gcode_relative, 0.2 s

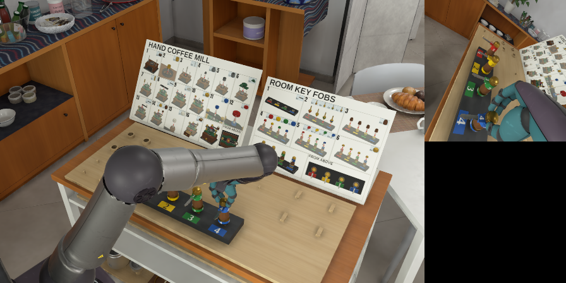R 497 -60 947, 0 -1 -100, 9 100 -1, 17, tips 14 30 124, 23 62 124, 6 62 124, -10 41 57, -22 40 52. Base. Camera -104 -610 1783, 56 55 -61, 69 -72 -1

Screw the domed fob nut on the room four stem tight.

G91 G1 X0.4 Y0.1 Z-0.4 A-0.1 B0.2 C-24.3 S2.0
M100 (thumb) -0.1 -2.7 1.6
M100 (middle) -0.1 1.6 1.1
